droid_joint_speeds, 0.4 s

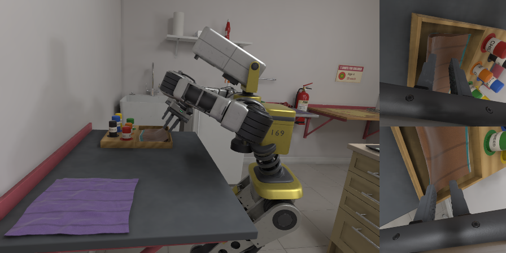R joints 74 92 -66 123 90 -63 -74, 419 -346 85, 51 22 -83, 81 20 55, 22. L joints 109 -21 -96 86 -100 95 29, 370 -154 86, 53 13 -84, 81 21 55, 22. Torso joints 268. Base. Camera 181 867 363, 8 -97 -25, -99 -10 6

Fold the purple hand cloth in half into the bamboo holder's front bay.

[0.27, -0.55, 0.23, -0.43, 0.16, -1.03, 0.11, 0.69, -0.02, 0.20, 0.31, -0.24, 0.35, 0.06, -0.42, 0.68, 0.007, 0.000, 0.000, 0.000]
